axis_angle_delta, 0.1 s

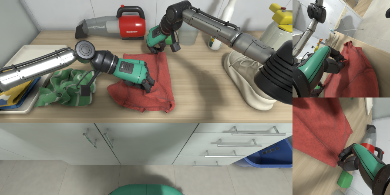R 697 -60 909, 47 -30 -83, 13 95 -28, 0, tips 16 42 123, 23 56 125, 6 53 125, -10 42 58, -22 41 52. L 462 4 913, 25 -37 -90, 30 91 -29, 0, tips 16 -45 122, 24 -56 125, 5 -50 122, -10 -43 56, -22 -42 51. Base. Head 0 46. Camera 131 0 1292, 60 0 -80, 0 -100 0

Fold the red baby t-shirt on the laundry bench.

right position: -0.1 0.3 -0.2; rotation: 0.79 0.01 0.62 5.0; gripper: 0.7; thumb: -0.1 -0.8 0.1; index: 0.0 0.2 0.0; middle: 0.0 0.6 0.1; ring: 0.0 -0.1 0.5; little: 0.1 -0.1 0.4
left position: -0.1 0.4 0.0; rotation: 0.85 -0.23 0.48 4.7; thumb: -0.1 0.6 0.2; index: -0.1 -0.1 0.0; middle: 0.1 -0.6 0.2; ring: 0.0 0.2 0.6; little: 0.1 0.2 0.5
base: 0.0 0.0 0.0
